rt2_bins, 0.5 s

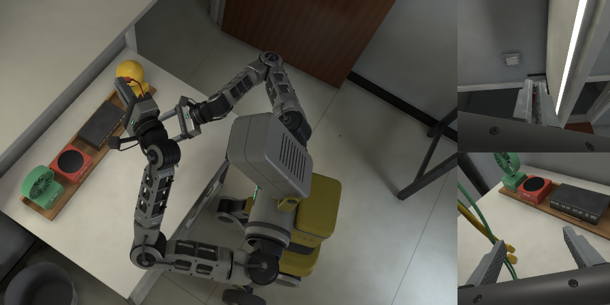R 444 -142 200, 72 42 -55, 50 -87 -1, 80. L 515 -47 587, 75 -66 3, -21 -20 96, 7. Base. Camera 214 473 1516, 0 -42 -91, -96 -27 12

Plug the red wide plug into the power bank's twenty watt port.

0 128 129 128 128 127 128 70 129 128 128 128 128 128 255 128 128 128
